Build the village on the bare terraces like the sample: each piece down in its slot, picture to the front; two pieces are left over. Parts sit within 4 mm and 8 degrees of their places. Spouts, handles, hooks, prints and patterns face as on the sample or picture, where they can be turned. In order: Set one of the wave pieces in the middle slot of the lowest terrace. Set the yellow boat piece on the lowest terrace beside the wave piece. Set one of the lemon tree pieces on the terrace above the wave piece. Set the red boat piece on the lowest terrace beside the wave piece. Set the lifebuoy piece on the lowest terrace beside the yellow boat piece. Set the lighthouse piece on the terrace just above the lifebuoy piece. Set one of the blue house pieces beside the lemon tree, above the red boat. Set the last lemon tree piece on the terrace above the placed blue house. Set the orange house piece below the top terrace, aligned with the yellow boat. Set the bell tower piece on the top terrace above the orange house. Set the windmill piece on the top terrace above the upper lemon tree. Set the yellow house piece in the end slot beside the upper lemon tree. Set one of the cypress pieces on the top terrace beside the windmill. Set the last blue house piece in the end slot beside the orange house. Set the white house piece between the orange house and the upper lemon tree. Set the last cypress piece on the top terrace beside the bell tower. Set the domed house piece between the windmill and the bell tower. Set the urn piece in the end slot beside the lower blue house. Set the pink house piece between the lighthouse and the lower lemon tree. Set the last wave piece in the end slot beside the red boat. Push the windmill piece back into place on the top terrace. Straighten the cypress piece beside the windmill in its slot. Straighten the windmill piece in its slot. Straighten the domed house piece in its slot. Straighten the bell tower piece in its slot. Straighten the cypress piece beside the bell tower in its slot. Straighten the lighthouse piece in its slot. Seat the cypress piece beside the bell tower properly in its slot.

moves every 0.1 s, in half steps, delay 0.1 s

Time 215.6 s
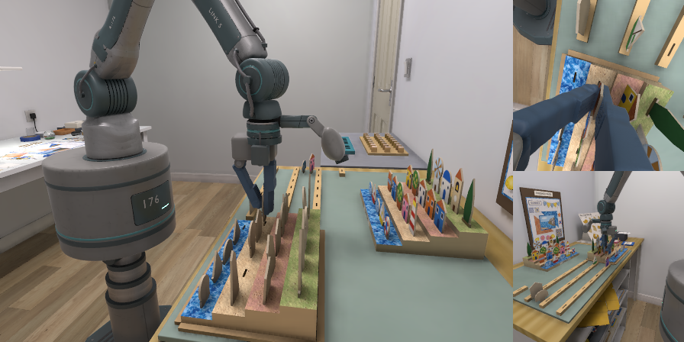C517 R503568400499600501598501480002e451434437

R498502500
R498508500
R498512502
R498516502
R498516502
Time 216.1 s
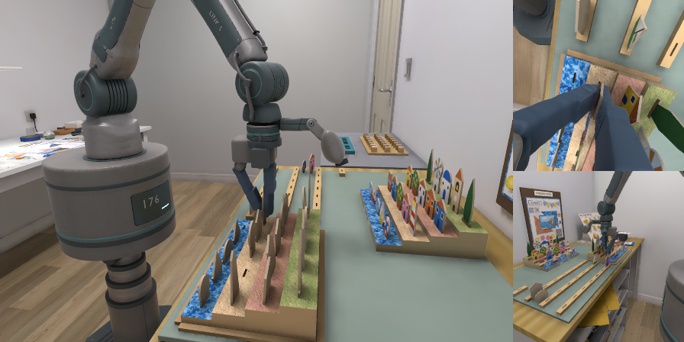C517 R503569400499600501598501480002e451434437

R498514502
R498508500
hold
hold
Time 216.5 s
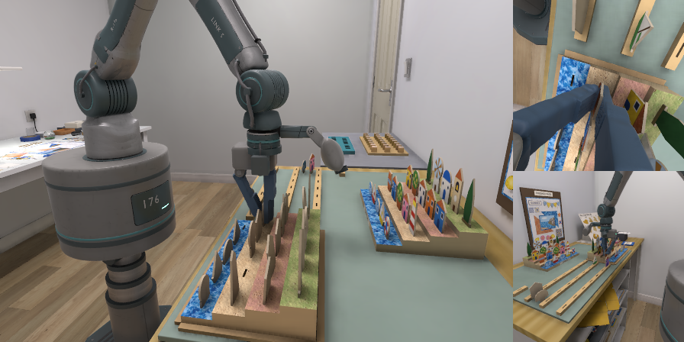C517 R503573400499600501598501480002e453436436

R500498502500500500510
R500498502500500500508
hold
R498498500
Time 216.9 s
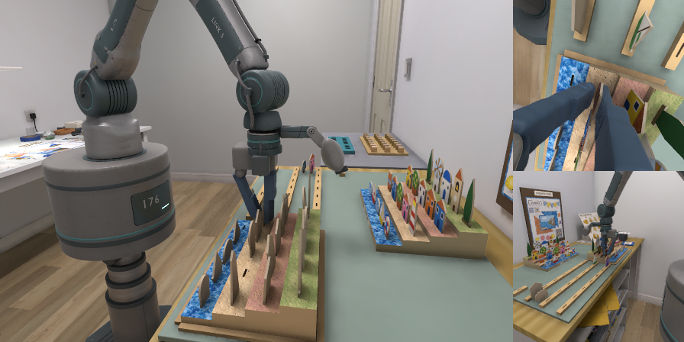C517 R503573400499600501598501480015e453436436

R498496500
R502482500
R506464501
R506436501
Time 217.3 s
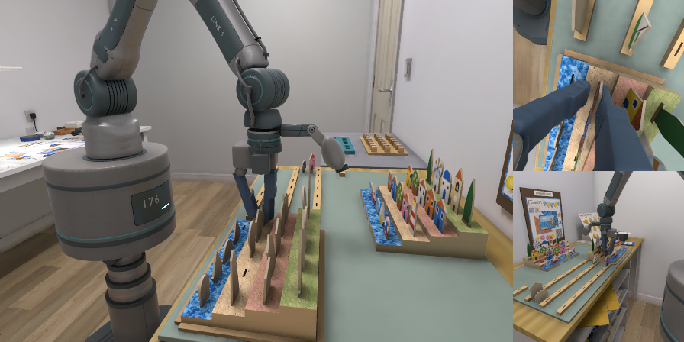C517 R503571400499600501598501480014e453436436

R504416507500498500500
R512420536500480500500
R526444572500460500496
R538472600500440500500
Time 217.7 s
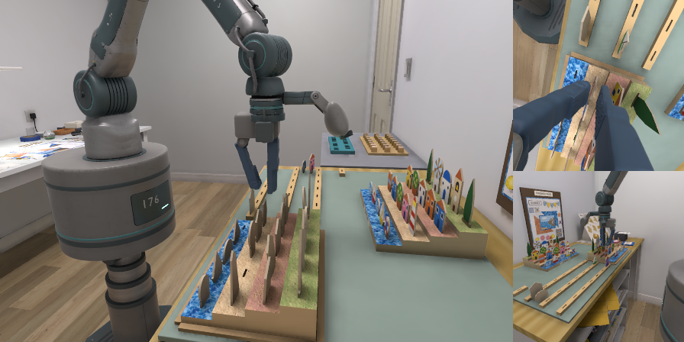C517 R505556404499600500599501488014e447429442

R540486610500428500500
R540494612500420500500
R540498612500414500500
R540500612502410502500
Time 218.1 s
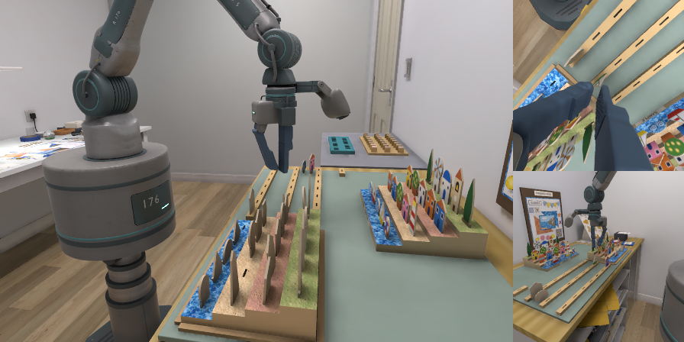C517 R514554426499600499592501539010e448426453

R540500610502406502500
R540500610502402500500
R540500612502400500500
R540500612502400500500
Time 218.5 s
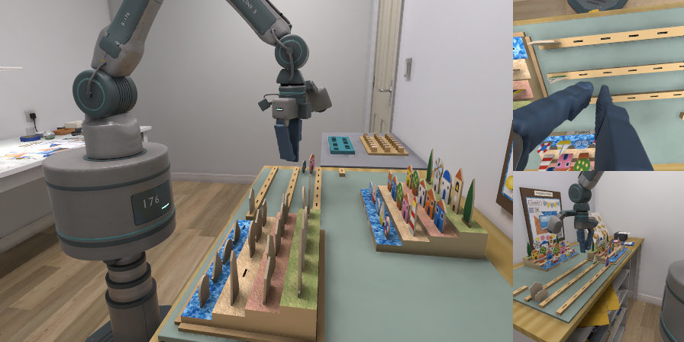C517 R522554448499600499547502588010e453426463

R540502610502400500500
R539500608502402500500
R540500610502406500500
R540500610502410500500
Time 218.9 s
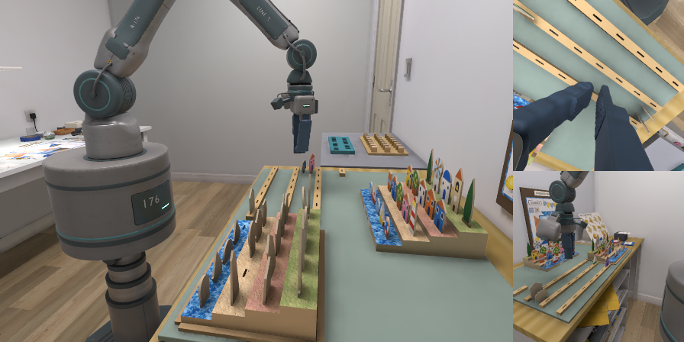C517 R529555468499600499487501599010e457429473

R540500610502414500500
R539500608502420500500
R537504605502428500500
R532514593502442500500
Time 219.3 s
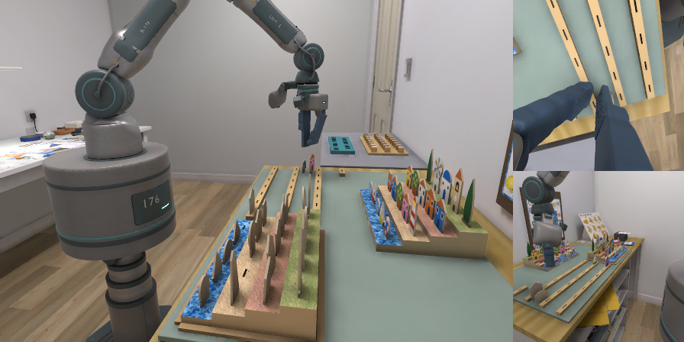C517 R539555493499600499428500569010e462433484

R526520576502458500500
R516526546502476500500
R506526519
R499516504
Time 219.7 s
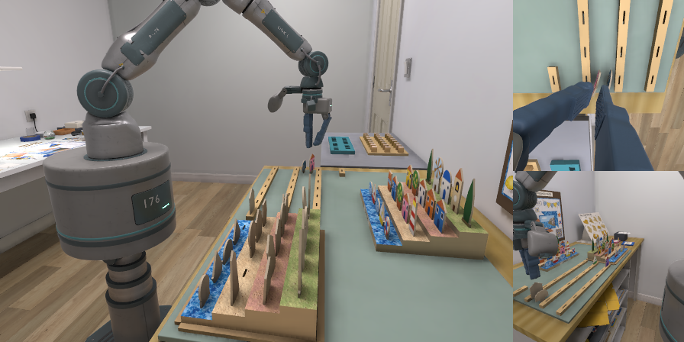C517 R544560507499600499412500547010e468439491

hold
hold
R498496498
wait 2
R497496497
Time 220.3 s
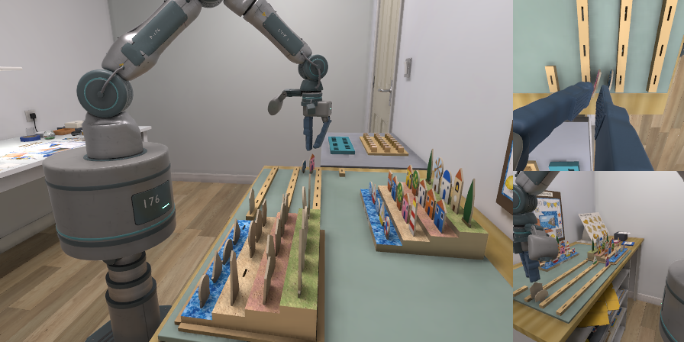C517 R544562507500600500412500548010e469440492

hold
hold
hold
R498508498
R498522498
